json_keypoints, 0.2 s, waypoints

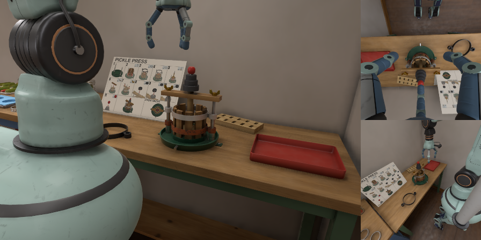R 317 -66 351, 0 0 -100, 51 86 0, 104, tips 0 -60 147, 52 30 146, -52 30 146. Base. Camera -321 -384 366, 86 39 -32, 42 -91 2
{"arm": {"points": [317.8, -66.2, 470.6, 285.8, -119.8, 350.8, 349.1, -13.0, 350.4], "thumb": [0.0, -60.0, 146.8], "index": [52.0, 29.8, 146.3], "middle": [-52.2, 30.1, 146.3]}, "base": [0.0, 0.0, 0.000]}

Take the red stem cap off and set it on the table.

{"arm": {"points": [332.2, -66.5, 469.6, 305.4, -111.3, 349.7, 358.3, -22.0, 349.5], "thumb": [0.0, -47.0, 146.8], "index": [41.0, 23.8, 146.3], "middle": [-41.2, 24.1, 146.3]}, "base": [-0.1, 0.2, 0.000]}
